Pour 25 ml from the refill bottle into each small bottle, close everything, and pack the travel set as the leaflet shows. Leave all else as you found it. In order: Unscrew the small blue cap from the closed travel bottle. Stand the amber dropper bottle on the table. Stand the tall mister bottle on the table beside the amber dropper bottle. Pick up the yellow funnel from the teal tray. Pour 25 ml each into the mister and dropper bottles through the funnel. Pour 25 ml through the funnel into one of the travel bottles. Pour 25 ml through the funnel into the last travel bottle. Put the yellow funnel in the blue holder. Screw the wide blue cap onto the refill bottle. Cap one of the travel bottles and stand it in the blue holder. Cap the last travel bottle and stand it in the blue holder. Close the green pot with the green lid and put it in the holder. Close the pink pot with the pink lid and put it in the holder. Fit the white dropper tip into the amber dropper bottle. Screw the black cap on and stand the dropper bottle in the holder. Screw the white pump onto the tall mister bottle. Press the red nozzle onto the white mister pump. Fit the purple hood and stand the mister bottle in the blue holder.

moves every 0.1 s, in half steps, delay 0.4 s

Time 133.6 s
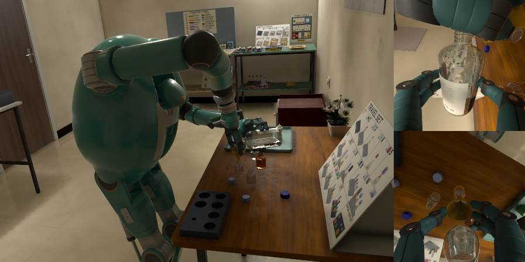C520 R527617533519598505480499598041t500470645i512527646m488529647e501522467 L550612538542501409496600499058t500539645i512463647m488463647e476613646

L496494500504500483500
L498492500502500486500
hold
hold
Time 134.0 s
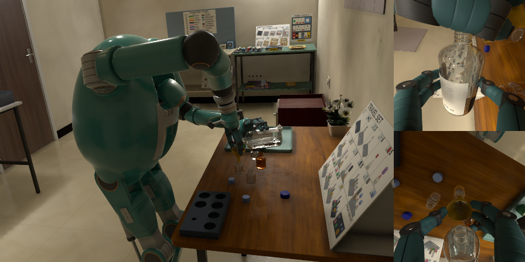C520 R527617533519598505480499598041t500470645i512527646m488529647e501522467 L550611538542500409498600500058t500539645i512463647m488463647e475613646

hold
hold
L500498498500500498500
hold
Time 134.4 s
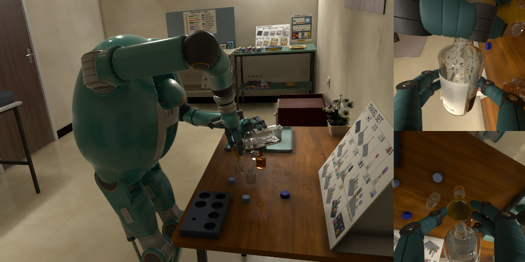C520 R527617533519598505480499598041t500470645i512527646m488529647e501522467 L549610538542498409508600502058t500539645i512463647m488463647e474613645

hold
hold
hold
L498500502502500500500
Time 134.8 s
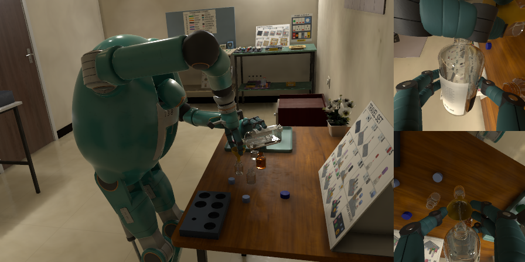C520 R527617533519598505480499598041t500470645i512527646m488529647e501522467 L549610538542498409509600502058t500539645i512463647m488463647e474614645

hold
L500498500500500498500
hold
hold
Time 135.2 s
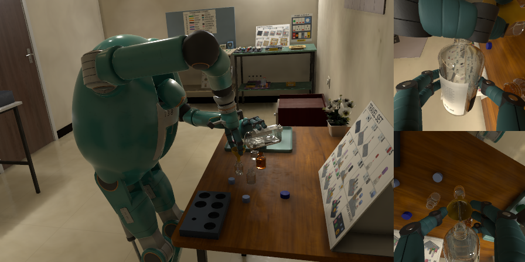C520 R527617533519598505480499598041t500470645i512527646m488529647e501522467 L549610538542498409509600502058t500539645i512463647m488463647e473614645

hold
hold
hold
L500498500
